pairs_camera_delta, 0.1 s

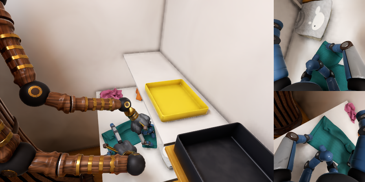R -105 330 868, -35 14 93, 89 -25 37, 37, tips 0 -45 179, 140 0 161, 0 12 179, 26 0 113. L 94 286 938, 59 75 31, -30 56 -77, 38, tips 0 45 179, 139 0 161, 0 -13 179, 26 0 113. Camera 1615, 3 -81 -59

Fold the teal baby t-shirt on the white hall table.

R: position x=-1 y=+0 z=+2 rotation rx=+0.1 ry=-0.7 rz=-0.6 thumb thumb_x=+0 thumb_y=+0 thumb_z=+0 index index_x=+0 index_y=+0 index_z=+0 middle middle_x=+0 middle_y=-1 middle_z=-1 ring ring_x=+0 ring_y=+0 ring_z=+1 | L: position x=+3 y=+2 z=-2 rotation rx=+0.0 ry=-0.3 rz=-0.2 grip=-1 thumb thumb_x=+0 thumb_y=+0 thumb_z=+0 index index_x=+0 index_y=+0 index_z=-1 middle middle_x=+0 middle_y=+0 middle_z=+0 ring ring_x=+0 ring_y=+0 ring_z=+0
